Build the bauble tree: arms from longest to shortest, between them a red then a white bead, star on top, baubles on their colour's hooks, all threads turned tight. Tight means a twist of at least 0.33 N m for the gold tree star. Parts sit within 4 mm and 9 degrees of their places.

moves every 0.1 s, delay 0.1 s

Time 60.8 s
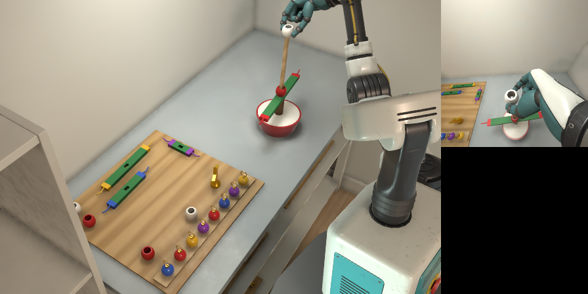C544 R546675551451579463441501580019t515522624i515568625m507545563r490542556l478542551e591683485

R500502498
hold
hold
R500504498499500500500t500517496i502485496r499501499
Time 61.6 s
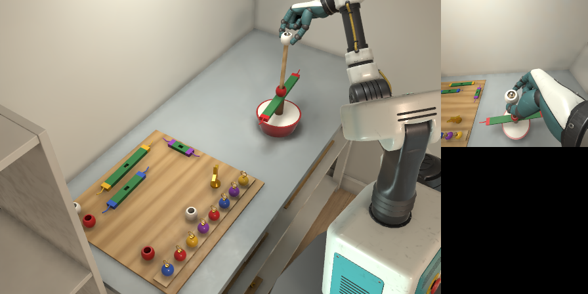C544 R546684552451579462441502580019t514522624i515569625m507545563r489543556l478542551e595690484

R500533497
R500534497t501509498i501491498
R500534498
R500534498i501492498
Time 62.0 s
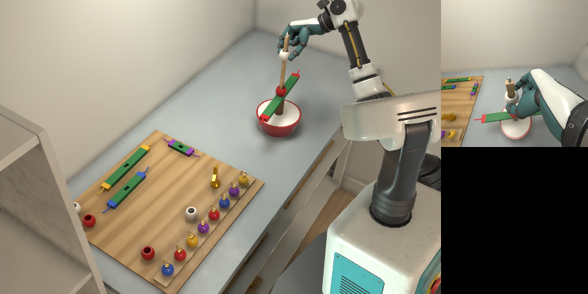C544 R546698551451579462440502580020t514522624i515569625m507545563r489543556l478542551e601699482

R500534498t501509499m500500501r500500501
R500534498
R500533498t501508499i501492499
R500531498500501500500l501499501
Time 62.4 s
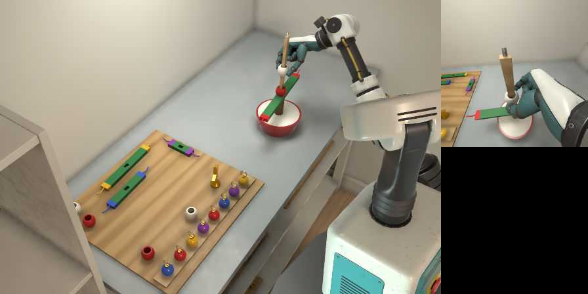C544 R546713551451579462440502580020t515522625i515569625m507545563r490543556l478542551e605706479

R500527498
R500520498
R500512498
R500505498
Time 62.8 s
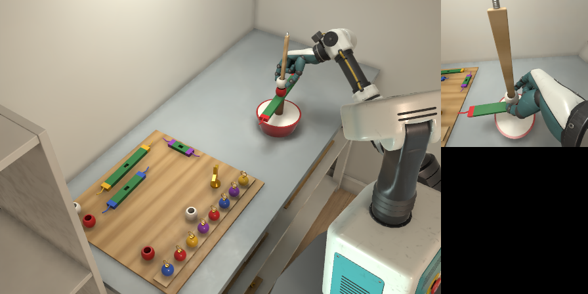C544 R546722551451578462441502581020t515522625i515569626m507545563r490543557l478541552e607710477

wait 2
Rt500504499i500496499
Rt499500500i500499500
Rt500498500i500502500
Rt500496500i500504500
Rt500490500i500512500m500499503r500500502l500500502
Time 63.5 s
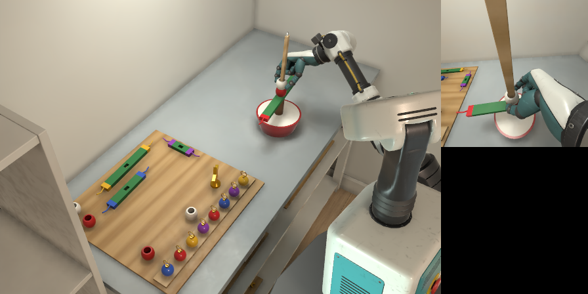C544 R546723551451578462441502581022t515521625i515571626m507545563r490543557l478541552e607710477

Rt500492500i500510500m500499506r500498503
Rt500496500i500506500r500497504l500498505
Rm499500506r500499503l500499503
Rm499500505r500500502l500500503
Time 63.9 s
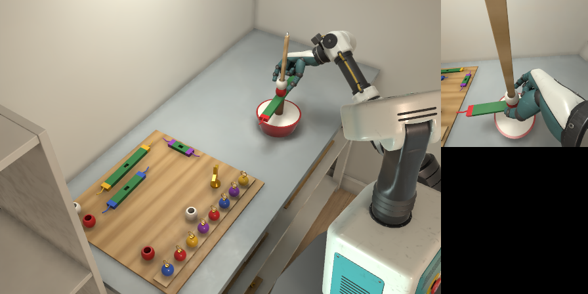C544 R546723551451578462441502581034t515513625i515581626m507544569r490540561l478540555e607710477

Rr500500502l501500502
R503495500m500500502r500500502
R509490504r500500502
R517484510m500500501r500500502l500500502
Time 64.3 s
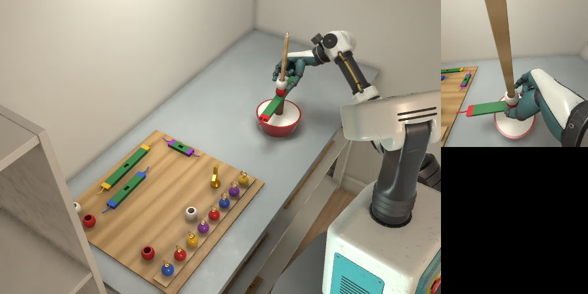C544 R546722552451578462441502581034t515513625i515581626m506544574r490540563l479540558e607709477

R525480514502502499500r500500502
R530474519503506497500r500500502
R533469523505511495500
R528464525504514494500
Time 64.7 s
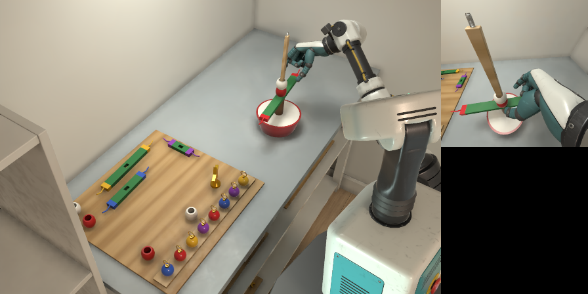C544 R556714559451581467445501584034t515513625i515581626m506544574r490540566l478540560e607701480

R519462526503515495500
R508465522502513496500
R501474515501509497500
R499483508501505498500
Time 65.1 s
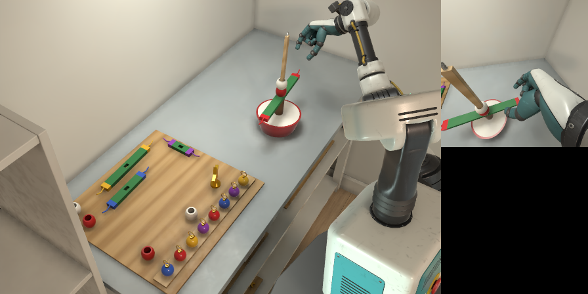C544 R564701570451585479462501593034t515513625i515581626m506544574r490540566l478540560e599691484

hold
hold
hold
R499498497
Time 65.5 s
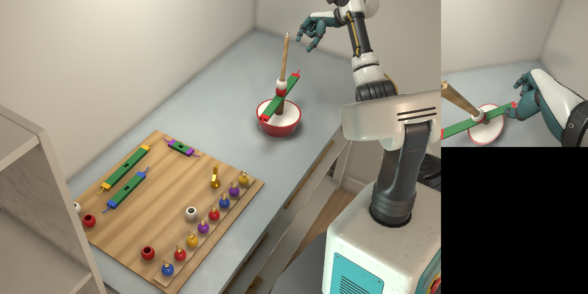C544 R563699572451585481465501594034t515513625i515581626m506544574r490540566l478540560e597689484

hold
B500499506
B499497516
B499494528
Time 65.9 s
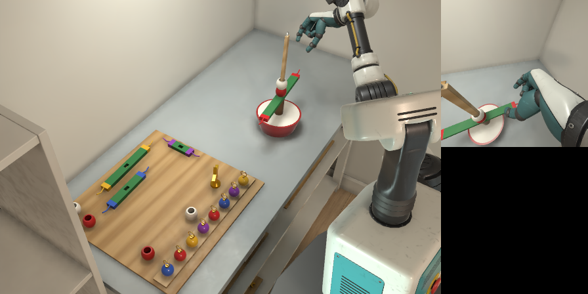C544 R561698572452585480464501593034t515513625i515581626m506544574r490540566l478540560e595689485

B499491540
B498489550
B498488559
B498487567
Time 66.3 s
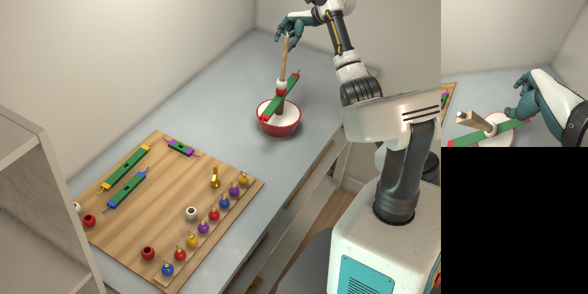C544 R539699572454585474452501588034t515513625i515581626m506544574r490540566l478540560e582689490

B498485574
B498484578
B498483581
B498484581
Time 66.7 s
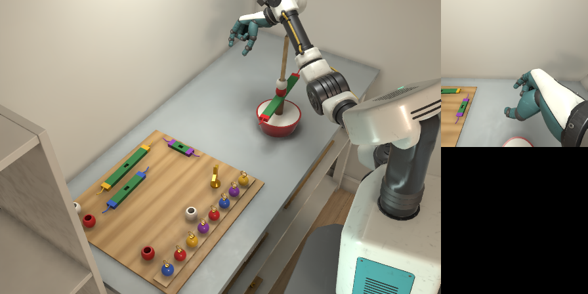C544 R499699563461585465435501576034t515513625i515581626m506544574r490540566l478540560e558689493

B498484579
B498484577
B498485574
B498487567
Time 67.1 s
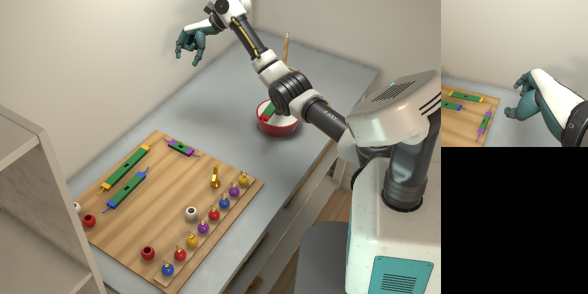C544 R460699546470585457419501559034t515513625i515581626m506544574r490540566l478540560e534689491

B498488558
B498490549
B499492539
B499495527
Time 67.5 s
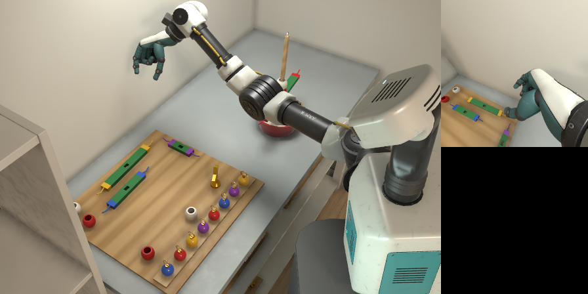C544 R435699528477585453411501545034t515513625i515581626m506544574r490540566l478540560e519689486

B499497515
hold
hold
hold
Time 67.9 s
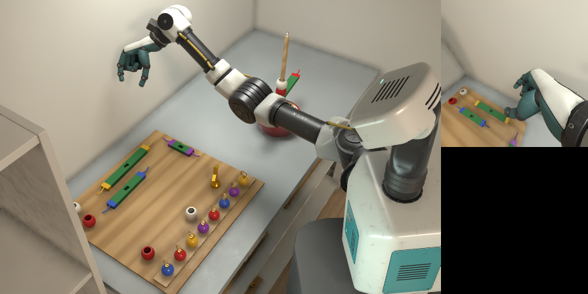C544 R430698523479585452409501541034t515513625i515581626m506544574r490540566l478540560e516689485

hold
hold
R501505496500501500500
R501512494501502500500
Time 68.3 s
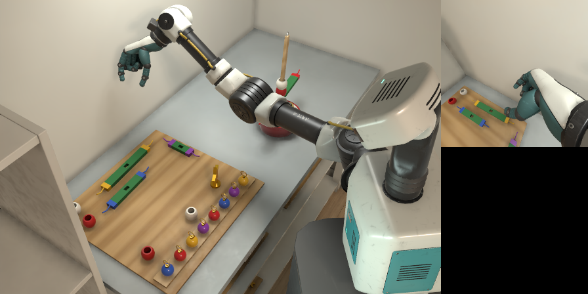C544 R430699523479585452409501542034t515513625i515581626m506544574r490540566l478540560e517690485

R500525490501502500500
R499534487500503501500
R498544483499503501500
R497547482499503502500
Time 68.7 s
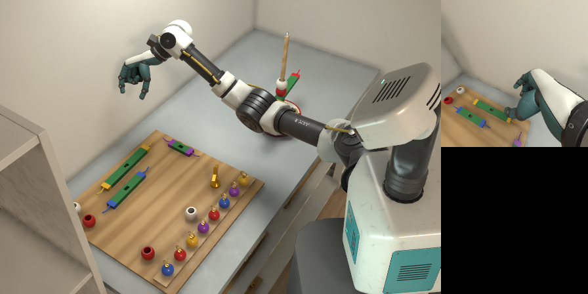C544 R429713519477585454411500545034t515513625i515581626m506544574r490540566l478540560e523703487

R497549480499503501500
R496548480499504501500
R496549479499504500500
R495547480500504500500
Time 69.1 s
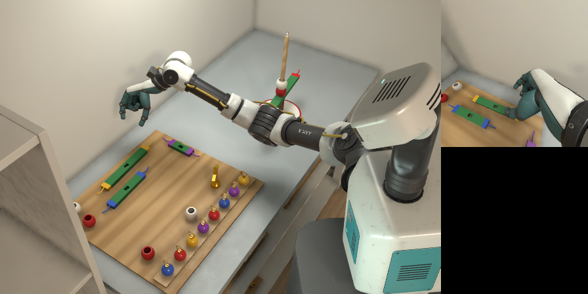C544 R427733511473585454413500549034t515513625i515581626m506544574r490540566l478540560e530715486

R495543481500503500500
R495537483500503500500
R496527487
R497517491
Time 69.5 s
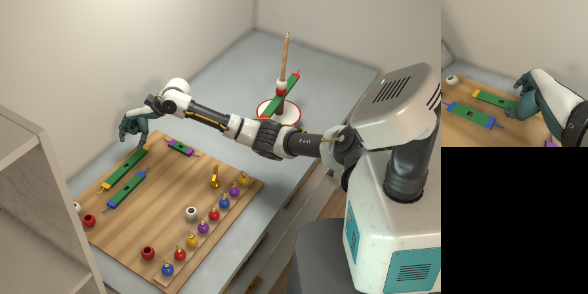C544 R424749505472584454415500553034t515513625i515581626m506544574r490540566l478540560e531724480

R499506496501500500500
hold
hold
hold
R498501495t500505500i500495500
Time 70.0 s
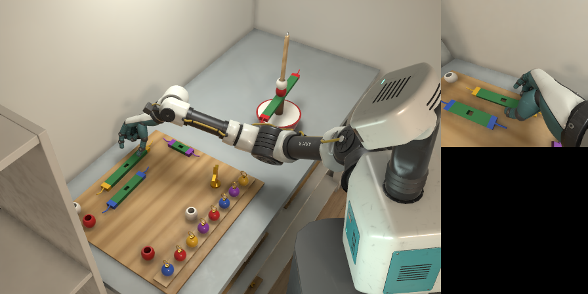C544 R424751504472585455415500553034t515513625i515581626m506544574r490540566l478540560e531724479

R495506490
R492513486t500502500i500498500
R492517485t501507499i501493499m500500498r500500499l501500499
R494520488t500501500i500499500m501500500r500500501l501499500
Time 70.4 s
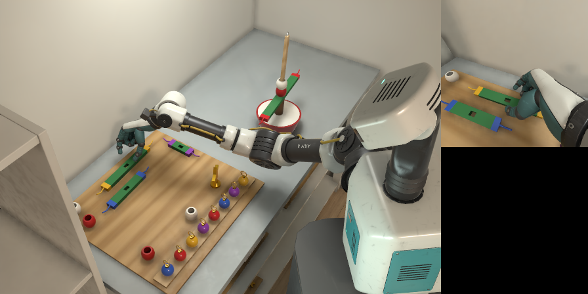C544 R421756500472585455415500553027t515518624i515576626m506544574r490540566l478540560e528727475

R498520493
R500516498m500500501r500500501
R501511500
R501504499
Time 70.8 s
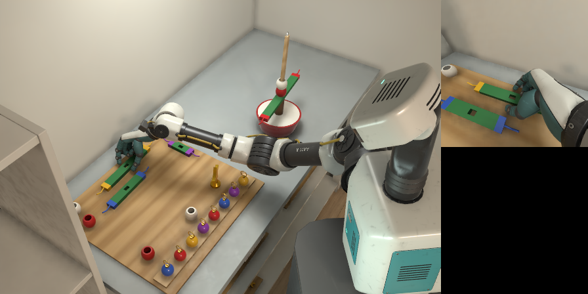C544 R420763499472585455415500553026t515518625i515576626m506544574r490540566l479539560e527728472

R502500499
hold
Rt500499500
R501499499
Rt500505500i500493500
hold
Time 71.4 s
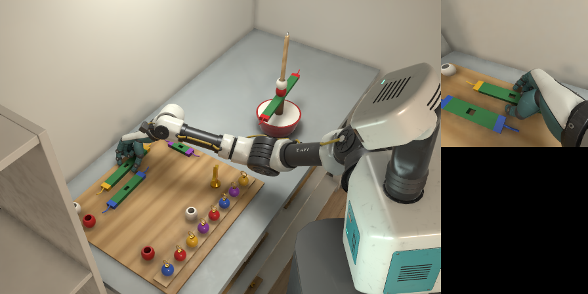C544 R420764499472585455415500553025t515519625i515575626m506544574r490540566l479539560e527728472

Ri500493500
Rt500505500i500492499
Rt499504500i500492499
Rt499504500i500493500
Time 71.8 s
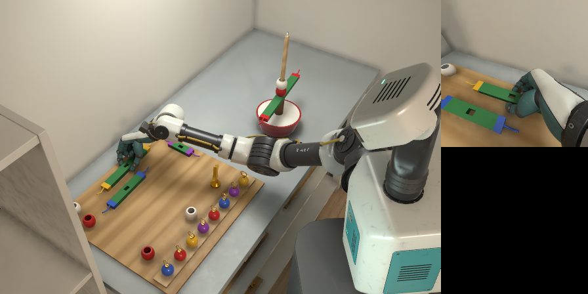C544 R420764499472585455415500553015t516525625i515566626m506544574r490540566l479539560e527728472

Rt499502500i500499500
Rt500513496i502487496m500500499r500500498l500501499
Rt502527491i504475490m500500497r500500497l500500497
Rt503537484i506466483l501500497
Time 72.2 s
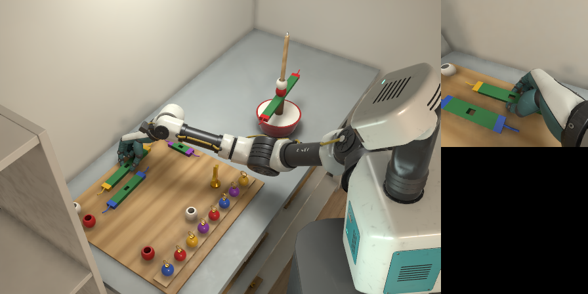C544 R420764499472585455415500553012t516526624i515564625m506544573r490540565l479539559e527728472

R501494499t503535485m500500497r500500497l501500497
R501487499t503536485i507466483m500500497r500500497l501501497
R501474499500499500500t502528490i504472488m500500497
R502462498500498500500t501520494i503480493m500500497r500500497l500500498
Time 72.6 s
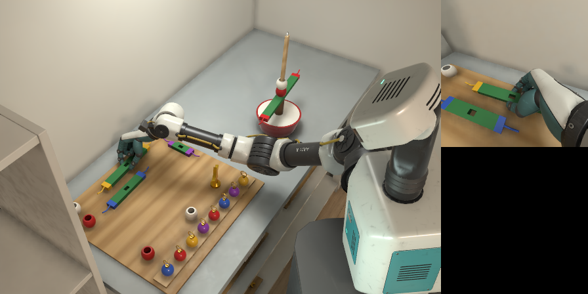C544 R420760499473585455415500552011t516527624i516564625m506544569r490540561l479540555e528728473

R505451497500494501500t501516496i501484495m500500497l500500498
R509445495500489501500t503516495i499483494m500500497r500501497l500500498
R513441494501486501500t504519495i502481494m500500497r500501497l500501498
R515441492502485501500t504523493i504478492m500500497
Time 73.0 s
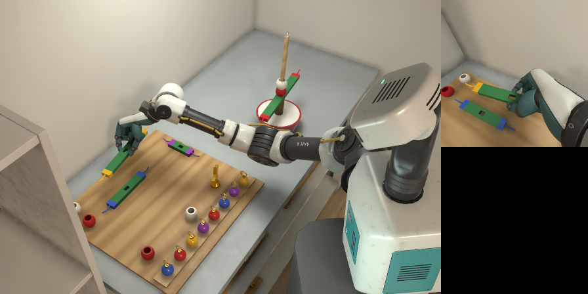C544 R423740497477585452409499542012t516527624i515564625m506544565r490541558l479540553e528722479

R518442490502487501500t503526491i504475490r500501498l500501499
R520442489503489501500t503530489i505472488m500501498l500501499
R519443490502490501500t503533487i506469486r500501499
R515442492501490500500t504536485i507466483r499501499
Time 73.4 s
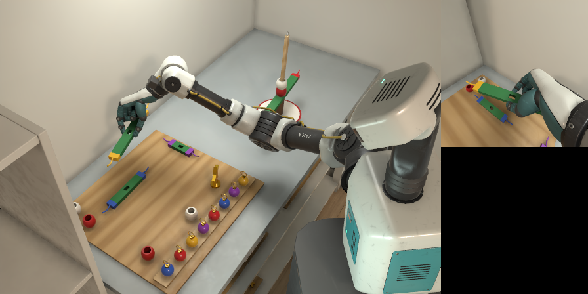C544 R430718494484587453404497526012t516527624i515564625m506545563r490542556l478541551e530714486

R511440494500490500500r499502499
R508440496500489499500
R507440496499489499500t503529489i505472488
R506440496498489499500t502522493i504479492l500501499
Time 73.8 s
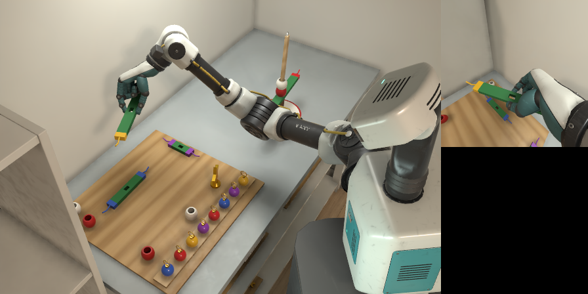C544 R434695492492586450401497512012t516527624i516564625m506545563r490543556l478542551e521702485

R505440497498490499500t502525491i504475490
R504441498499490499500t502518495i502482494
R503448498499491499500t502517495i502483494
R503458498499492499500t501517495
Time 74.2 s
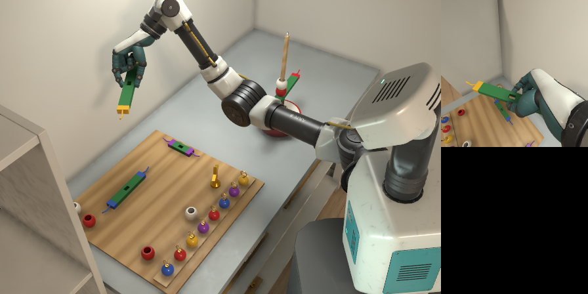C544 R435673492500585448400499499013t516527624i516564625m506545562r490543555l478543550e509681479

R503473498499495499500l501499501
R503489498500497499500
R502499498
hold
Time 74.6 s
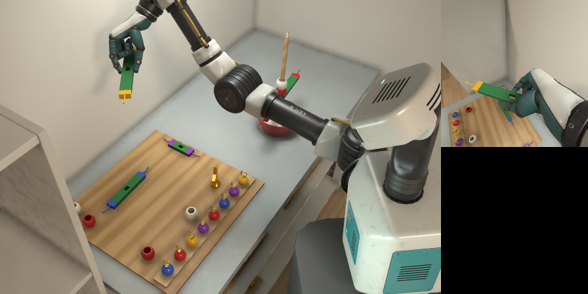C544 R436667491504585447400501493013t516527624i515564625m506545562r490543556l478542551e506672476

hold
hold
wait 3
R503499498
hold
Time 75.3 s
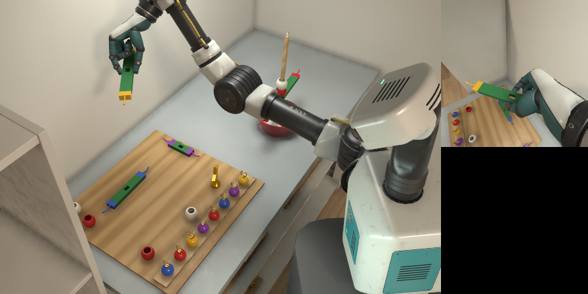C544 R436667491504585447400500493013t516527624i515564625m506545562r490544556l478542551e507673476

hold
hold
hold
B498500493
B494499481
